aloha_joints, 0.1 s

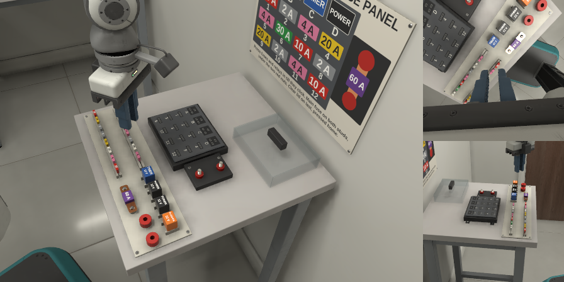R joints 27 10 127 0 44 39, 403 -172 172, -1 0 -100, -91 -41 1, 14. Torso joints 485. Camera 153 -598 626, 51 46 -73, 70 -71 5
[0.464, 0.168, 2.220, -0.004, 0.760, 0.689, 0.13, 0.485]

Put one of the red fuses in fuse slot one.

[0.322, 0.233, 2.220, 0.001, 0.696, 1.063, 0.13, 0.485]
